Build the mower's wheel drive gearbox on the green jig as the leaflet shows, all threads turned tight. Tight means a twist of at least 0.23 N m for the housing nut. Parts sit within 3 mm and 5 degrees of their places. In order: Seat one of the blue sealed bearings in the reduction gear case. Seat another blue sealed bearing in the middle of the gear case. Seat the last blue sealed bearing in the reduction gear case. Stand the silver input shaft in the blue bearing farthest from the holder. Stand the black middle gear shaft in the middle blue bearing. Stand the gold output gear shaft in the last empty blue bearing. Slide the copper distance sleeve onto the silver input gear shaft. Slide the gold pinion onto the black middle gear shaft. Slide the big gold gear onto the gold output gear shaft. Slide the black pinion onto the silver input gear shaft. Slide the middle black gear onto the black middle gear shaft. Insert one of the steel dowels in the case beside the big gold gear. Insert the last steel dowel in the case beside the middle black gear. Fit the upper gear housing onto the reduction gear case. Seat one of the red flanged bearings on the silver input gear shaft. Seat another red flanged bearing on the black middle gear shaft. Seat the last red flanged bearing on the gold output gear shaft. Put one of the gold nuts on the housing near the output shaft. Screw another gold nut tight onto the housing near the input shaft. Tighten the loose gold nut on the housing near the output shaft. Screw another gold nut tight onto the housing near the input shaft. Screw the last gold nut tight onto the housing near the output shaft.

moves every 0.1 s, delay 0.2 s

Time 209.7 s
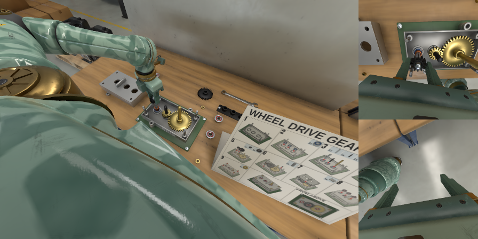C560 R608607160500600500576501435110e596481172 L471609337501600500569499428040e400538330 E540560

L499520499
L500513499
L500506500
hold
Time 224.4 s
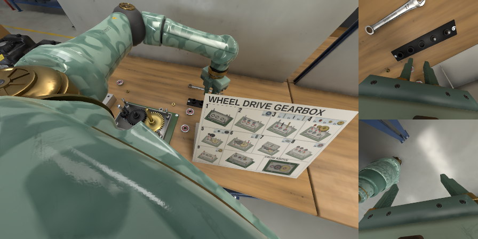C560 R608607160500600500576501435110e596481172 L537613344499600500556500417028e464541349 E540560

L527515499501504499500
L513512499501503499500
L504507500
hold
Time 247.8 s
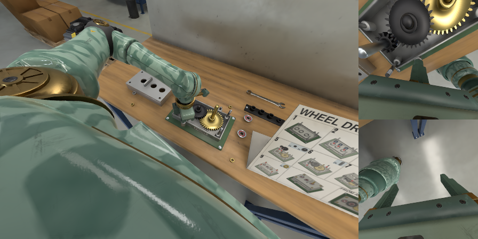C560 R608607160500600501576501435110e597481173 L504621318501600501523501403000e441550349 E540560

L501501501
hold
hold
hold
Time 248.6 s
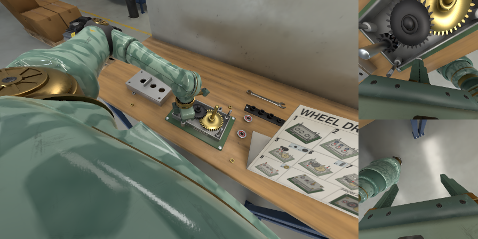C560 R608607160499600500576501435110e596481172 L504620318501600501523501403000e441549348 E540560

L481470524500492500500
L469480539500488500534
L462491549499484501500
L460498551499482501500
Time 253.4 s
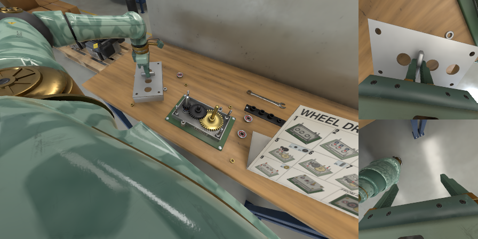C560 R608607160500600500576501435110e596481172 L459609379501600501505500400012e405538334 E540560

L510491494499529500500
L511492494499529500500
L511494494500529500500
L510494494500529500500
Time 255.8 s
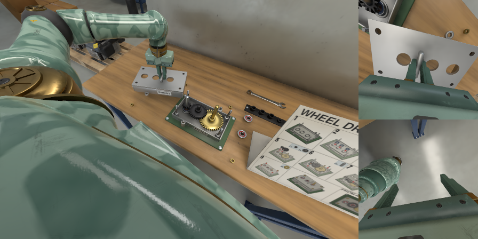C560 R608606160500600500576501435110e596481172 L478606370500600499402500518012e415540340 E540560

B509504500
B512505499
L501497502500500500500 B510503499
hold
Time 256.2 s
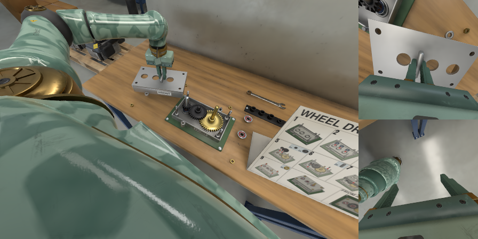C560 R608607160500600501576501435110e596481173 L478606370500600500402500517012e415540341 E540560

hold
hold
hold
hold
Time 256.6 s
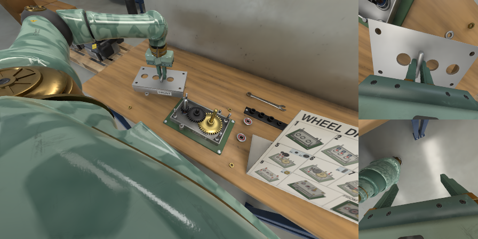C560 R608606160499600500576501435110e596481172 L478606370500600499402500517012e414540340 E540560

hold
hold
L499495498
hold
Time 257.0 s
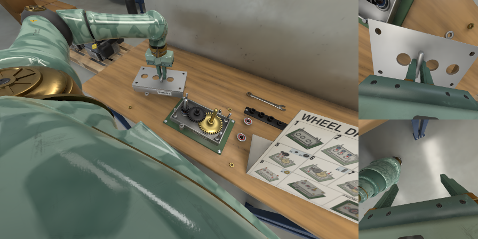C560 R608606160499600500576501435110e596481172 L478606370500600499402500517012e414540340 E540560

hold
L500490499
L500483498500501500500
L502472497501502500500
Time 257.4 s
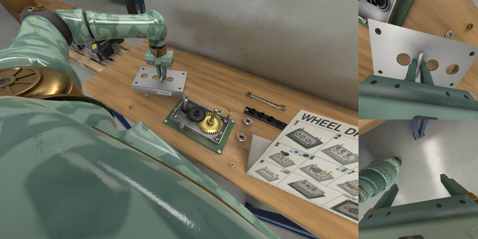C560 R608606160500600500576501435110e596481172 L478606370500600499402500517012e414540340 E540560

L505463494501504500500
L513454487500506500500
L522451478500507500500
L532459469501508500500
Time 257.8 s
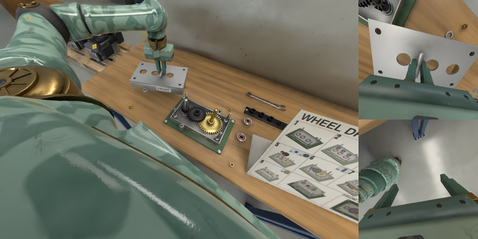C560 R608606160500600500576501435110e596481172 L479597369500600500402500520012e414538340 E540560

L539471462501509500500
L543483457500510500500
L544490455500510500500
L544495454500510500500e542492513
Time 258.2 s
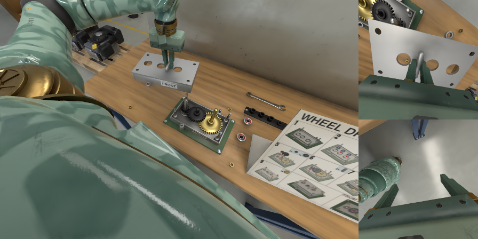C560 R608606160500600500576501435110e596481172 L493581355500600500405500532012e425532345 E540560

L544496455500510500500e546490511
L544495455500509500500e549491509
L542496457500508500500e552491505
L537497461500506500500e547494502
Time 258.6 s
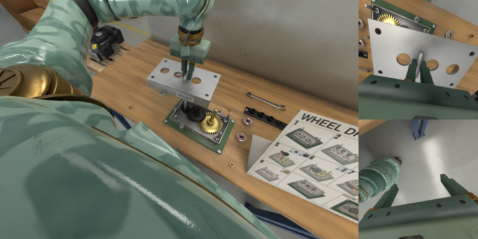C560 R608606160500600500576500435110e596481172 L509580339500600500410500543012e438530349 E540560

L530499469500505500500e538497500
L519503479e526500499
L509505489500502500500e514501499
L503502496e504500500
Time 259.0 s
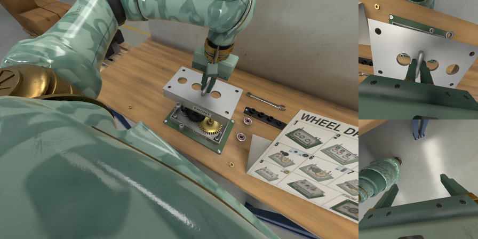C560 R608607160499600500576501435110e596481172 L524581324500600500414500551012e457529350 E540560

Le502500500
hold
hold
L499503499
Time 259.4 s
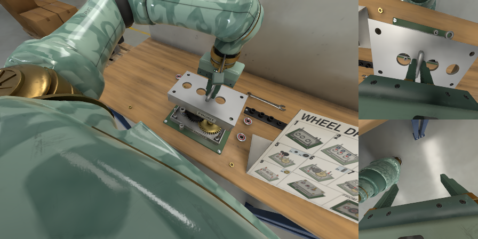C560 R608606160500600500576501435110e596481172 L527583321500600499415500553012e461530349 E540560

L499511498
L499521498500500500500
L500527498
L499531499
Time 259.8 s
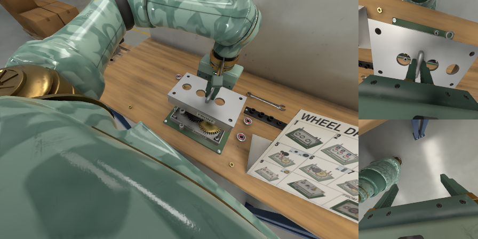C560 R608606160500600500576501435110e596481172 L527586321500600500415500553012e461532350 E540560

L499531499
L499525499
L499516499
L499506499
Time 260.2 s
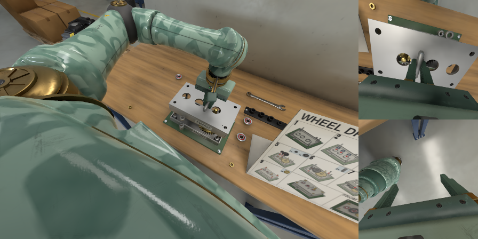C560 R608606160499600500576501435110e596481172 L527599321501600499415501553012e461542349 E540560

hold
hold
L500496500500500500500
hold
L499497500
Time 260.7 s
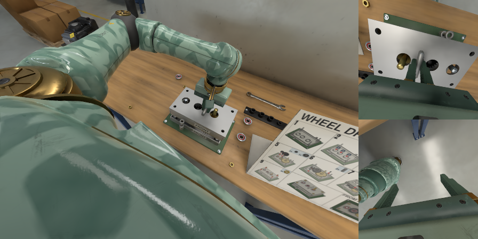C560 R608606160500600500576501435110e596481172 L527605321500600499415500553012e461545349 E540560

L498499500
L498501500
L499502500
L500502499
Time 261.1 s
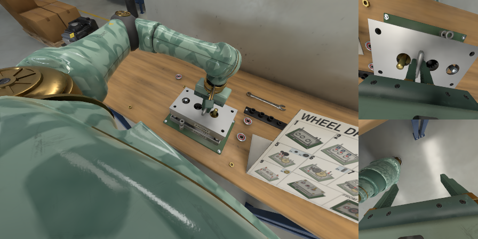C560 R608606160499600500576501435110e596481172 L527605321500600499415501553012e461546349 E540560

L500503499
L500502499
hold
hold
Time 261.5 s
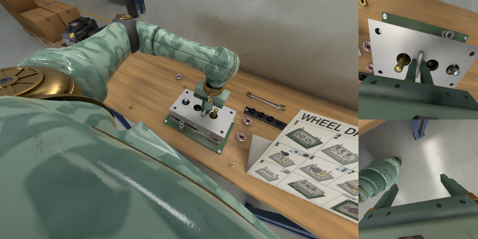C560 R608606160499600500576501435110e596481172 L527609321500600499415501553012e461548349 E540560

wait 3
L499496499
hold
hold
L499496499
hold
hold
L500498500
L500500500
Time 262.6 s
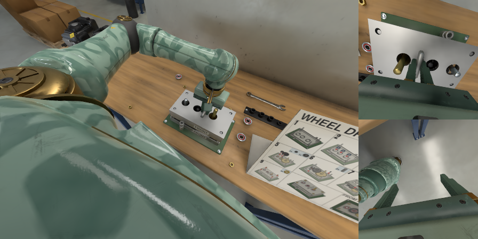C560 R608606160499600500576501435110e596481172 L527609321500600499415501553012e461548349 E540560

L500500499
hold
hold
hold
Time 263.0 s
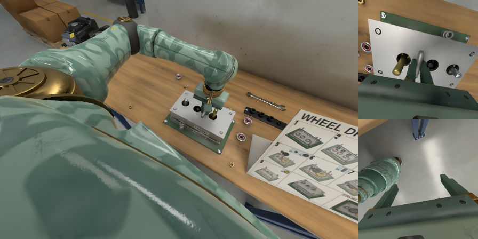C560 R608606160500600500576501435110e596481172 L527610321500600500415501552012e461549349 E540560

L499498499
L499501499
L499503499
L500503499
hold
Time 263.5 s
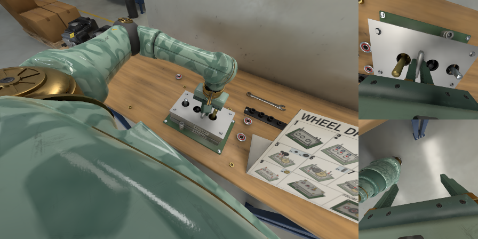C560 R608606160499600500576501435110e596481172 L527611321501600500415501553012e461549348 E540560

hold
L499497499
hold
L499501499500500499510
L499501499500500499509
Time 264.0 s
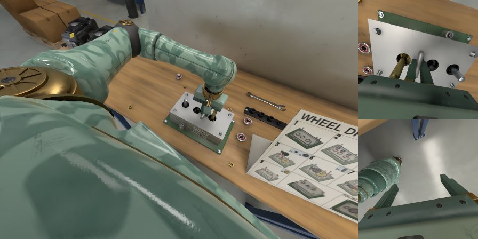C560 R608606160499600500576501435110e596481172 L527613321500600499415500553012e461550348 E540560

hold
L500499500500500500500
hold
hold
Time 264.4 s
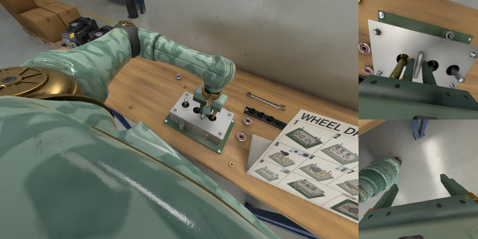C560 R608607160500600500576501435110e596481172 L527613321501600499415501553021e460551348 E540560

hold
L499494500
L499486500500499500500
L500472500499495500500
L501460498499490501500
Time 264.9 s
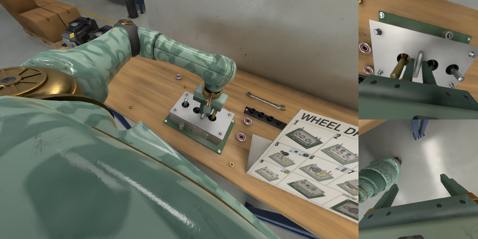C560 R608606160499600500576501435110e596481172 L527611321501600499415501552021e461550348 E540560

L506449496498482502500
L513446493497474502539
L526458487496469501500
L537479481495468501500
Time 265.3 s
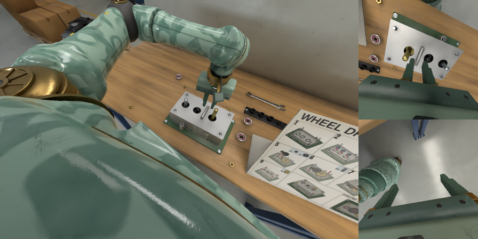C560 R608606160500600500576501435110e596481172 L528594320500600497406501535021e462539350 E540560

L546505477494464500500
L551524476495460499500
L548540478495459498500
L544547480495459497500
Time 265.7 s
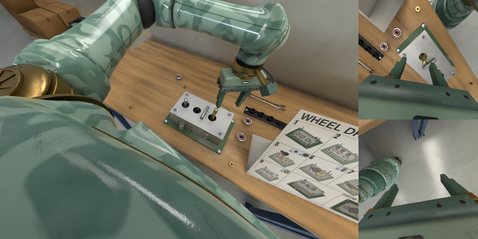C560 R608607160500600500576501435110e596481173 L545588312502599490401500486060e476529347 E540560

L539552482495461497500
L536552483496465496500
L530547487497472496500
L523540490498479496500
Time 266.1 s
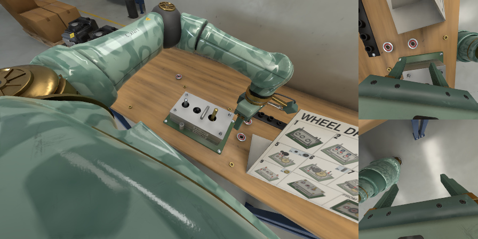C560 R608606160500600500576501435110e596481172 L562608304510599487425499434060e491539340 E540560

L513529494499486497500
L506519497500492498500
L502510499
hold
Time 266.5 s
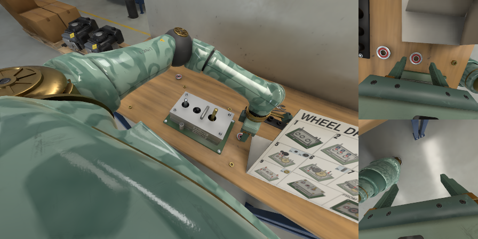C560 R608606160500600500576501435110e596481172 L571622301517598488445499416060e498549335 E540560

hold
hold
L500504501
L501510502
L501516502
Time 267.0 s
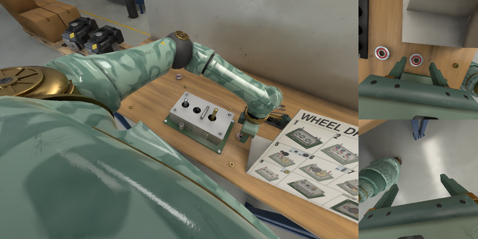C560 R608606160500600500576501435110e596481172 L571624300518598489446500416060e498551334 E540560

L501519502e502509496
L500517500
L500512500
hold
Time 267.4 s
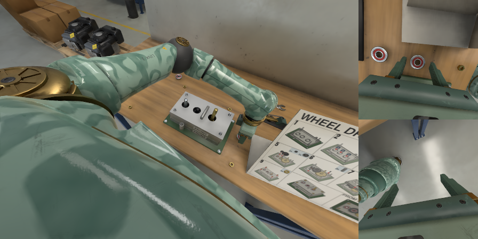C560 R608606160499600500576501435110e596481172 L572630301518598488446500416060e498554333 E540560

hold
L499500500
L499500500500499500460
L499500500500500500460
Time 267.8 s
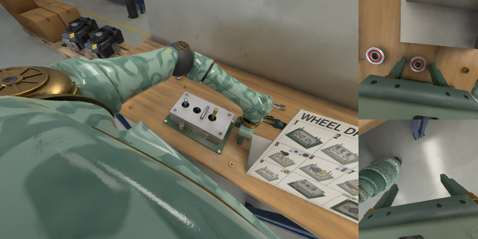C560 R608606160500600500576501435110e596481172 L572633301518598489446500416060e499556332 E540560

L500499500500500500460
L500499500500500500490
L500499500500500500490
L500499500500500500490
hold
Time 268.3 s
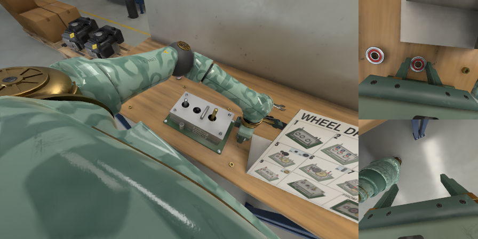C560 R608606160499600500576501435110e596481172 L572633301518598489446500416041e499556332 E540560

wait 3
L499492500
L498483500
L496467501
L493453501
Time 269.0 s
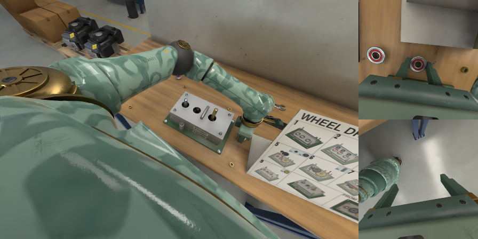C560 R608606160499600500576501435110e596481172 L571630301518598489447500415041e498554333 E540560

L484441502
L472438503
L459442506
L448451508500500501500
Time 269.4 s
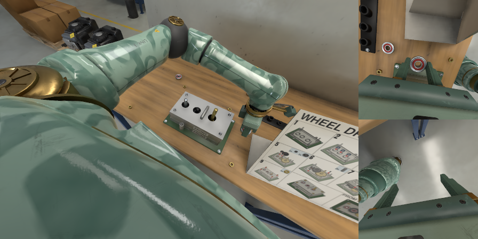C560 R608607160499600500576501435110e596481172 L567611302519598489447500415041e495544337 E540560

L440460511
L437469515
L436480523
L436489532
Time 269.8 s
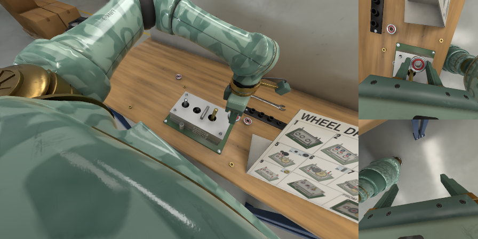C560 R608607160499600500576501435110e596481172 L546592306519598489447501415041e477529346 E540560

L440500540
L445508545500499501500
L453514543
L461515538
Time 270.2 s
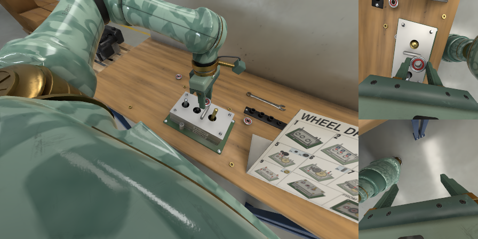C560 R608606160499600500576501435110e596481172 L518590322519598488447500415041e439530349 E540560

L474515526
L486513514
L494508505
L498502502500500501500
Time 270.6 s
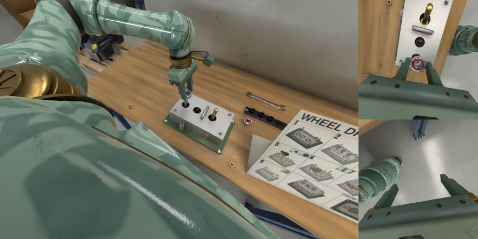C560 R608606160500600500576501435110e596481172 L507595333519598489448500415041e426533346 E540560

hold
hold
L502503499
L503507499500500499500
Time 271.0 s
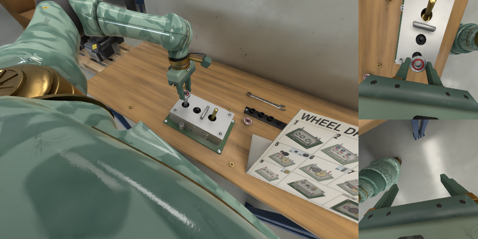C560 R608606160500600500576501435110e596481172 L506597334518598489448500415041e425534345 E540560

L502509499e502499501
L500508500e501500500
L500507500
L500506500
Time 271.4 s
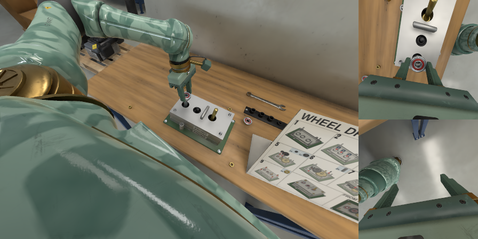C560 R608606160500600500576501435110e596481173 L507599334518598489448500415041e426534346 E540560

hold
L500504500
hold
hold
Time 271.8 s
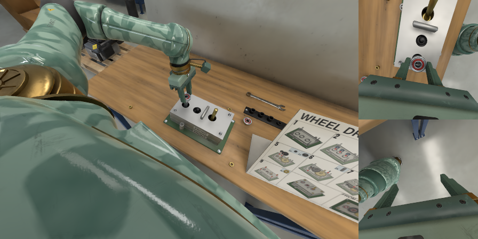C560 R608607160500600500576501435110e596481173 L507601334519598489448500415041e426536346 E540560

L499506499
L499508500
L499509500
L499509500500500500510
L499509500500500500507
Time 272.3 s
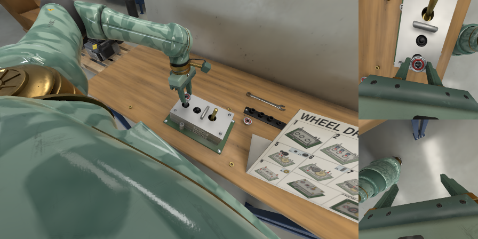C560 R608607160500600501576501435110e596481173 L507601334519598489448500415041e426536346 E540560

L500503500501500501500
L500495499504500505500
L499491499506500509500
L499489501508500512500
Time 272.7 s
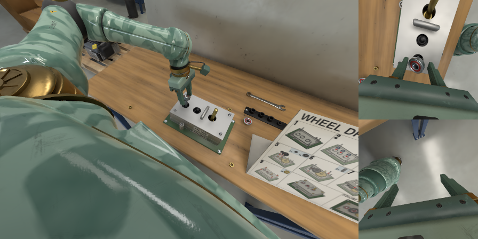C560 R608607160500600500576501435110e596481172 L507604334518598489448500415051e427536346 E540560

L500489502508500512500
L500493501505500508500
hold
hold
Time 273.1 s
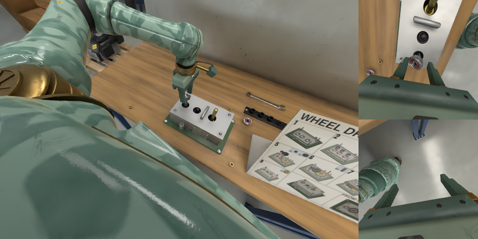C560 R608607160500600500576501435110e596481172 L507600334503600499448501415048e435532348 E540560

hold
L500500500500500500472
hold
hold
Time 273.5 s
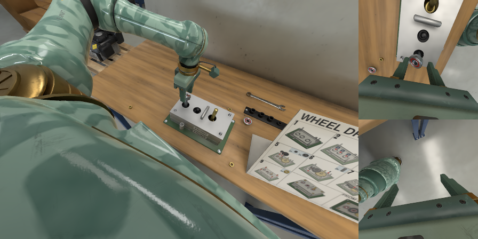C560 R608607160500600500576501435110e596481172 L507599334501600500448500415048e437531349 E540560

hold
L499502500
L499506499
L500512499
L500518499
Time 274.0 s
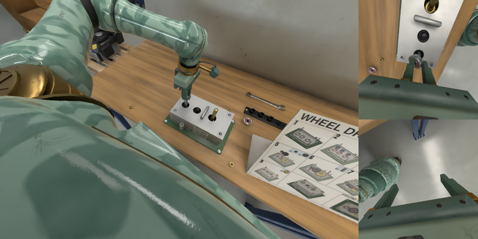C560 R608607160500600500576501435110e596481172 L507599334501600500448500415020e437531349 E540560

L498523500
L497524500
L496527499
L500501502500500500500
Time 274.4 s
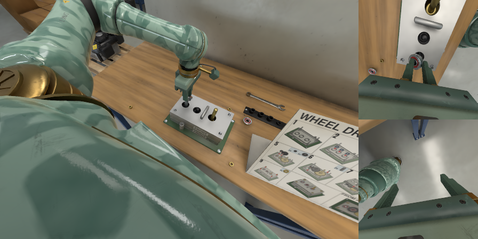C560 R608607160499600501576501435110e596481173 L508601335503600501448502415022e438533349 E540560

L499501503
hold
hold
hold
